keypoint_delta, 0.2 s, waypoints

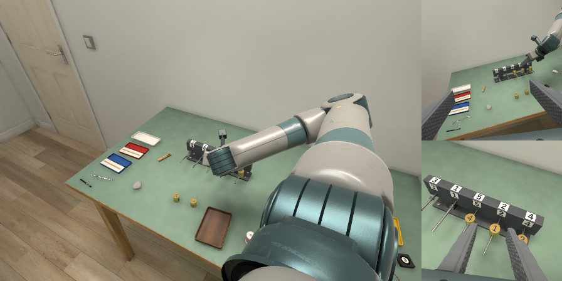R 55 594 622, 9 69 72, 99 4 -17, 50. L -480 307 249, 54 30 79, 81 4 -58, 128. Camera 744, 0 62 79, 100 0 0

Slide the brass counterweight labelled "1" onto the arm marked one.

R505505497512505498511500493 L499500500
